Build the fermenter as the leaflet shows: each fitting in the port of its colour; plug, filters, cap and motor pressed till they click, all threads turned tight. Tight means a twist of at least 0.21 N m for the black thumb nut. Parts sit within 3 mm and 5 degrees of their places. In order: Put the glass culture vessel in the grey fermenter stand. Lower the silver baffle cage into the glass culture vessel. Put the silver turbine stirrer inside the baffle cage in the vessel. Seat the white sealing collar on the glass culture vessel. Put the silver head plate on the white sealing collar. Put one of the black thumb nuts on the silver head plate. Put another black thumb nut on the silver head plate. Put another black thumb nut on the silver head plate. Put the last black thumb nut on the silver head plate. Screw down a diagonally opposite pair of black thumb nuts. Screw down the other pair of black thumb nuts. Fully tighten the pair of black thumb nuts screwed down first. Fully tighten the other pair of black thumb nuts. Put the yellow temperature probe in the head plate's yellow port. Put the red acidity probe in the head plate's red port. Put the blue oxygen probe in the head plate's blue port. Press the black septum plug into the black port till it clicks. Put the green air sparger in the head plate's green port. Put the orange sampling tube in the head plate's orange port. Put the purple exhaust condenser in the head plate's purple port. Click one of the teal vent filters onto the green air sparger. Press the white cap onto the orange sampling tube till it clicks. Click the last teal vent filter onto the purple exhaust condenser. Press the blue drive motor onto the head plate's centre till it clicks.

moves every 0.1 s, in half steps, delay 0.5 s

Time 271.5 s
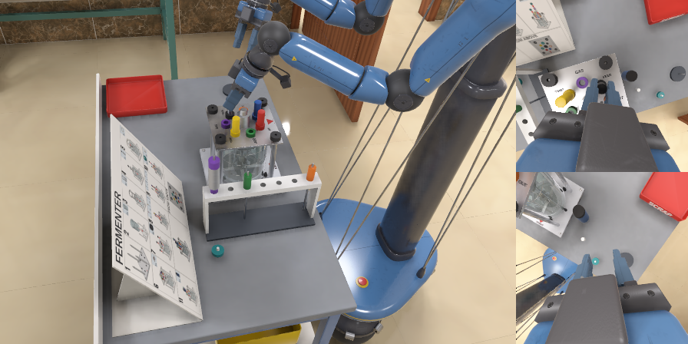C546 R502685555475590466419500559041e592656561 L495685486459590510522500597018e595649463

hold
hold
L501504498
L501508498
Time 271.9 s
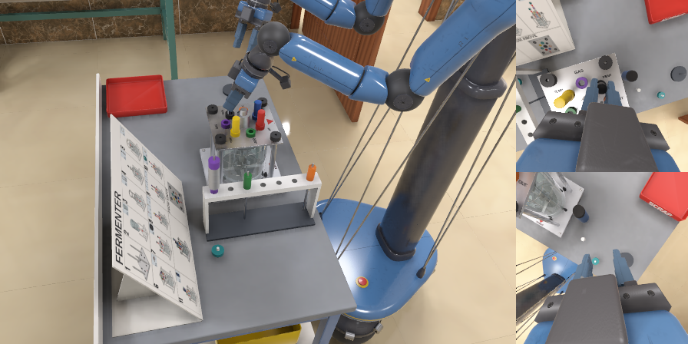C546 R502685555475590466419500559041e592656561 L495686487459591509522501597018e595649463

L501514498
L501518498
L501518498
L501520498
hold
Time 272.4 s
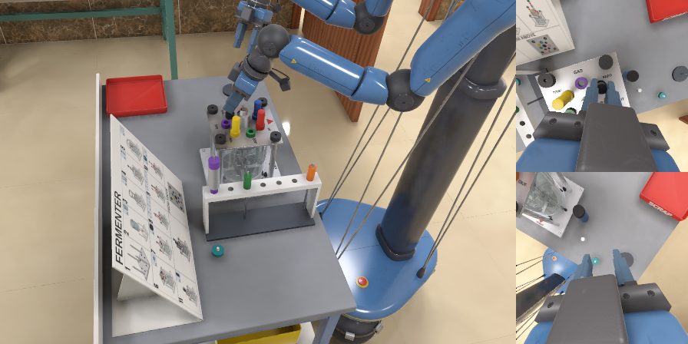C546 R502686555475590466419500559041e592656561 L495687487459591509523501597018e596649463

L501518498
L501516498
L501516498
L501518498
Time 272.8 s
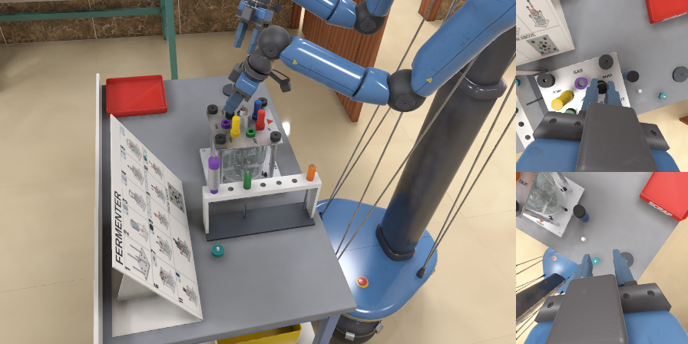C546 R503685555475590466419500559041e592656561 L495688487458590509522501597018e596649463

hold
hold
L501512498499500497510
L501506498499500497507
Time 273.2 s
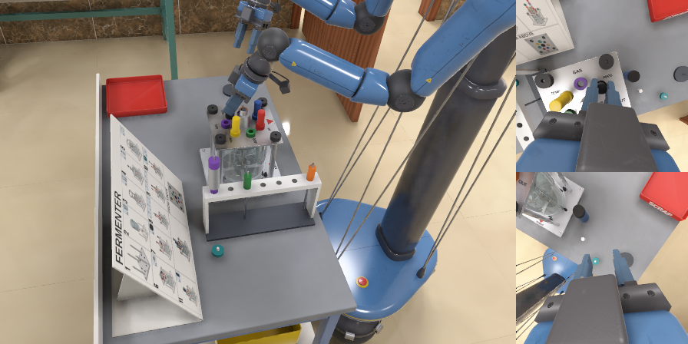C546 R502685555475590466419500559041e592656561 L495689487458590509523501597018e596649463

hold
L503504499
hold
hold
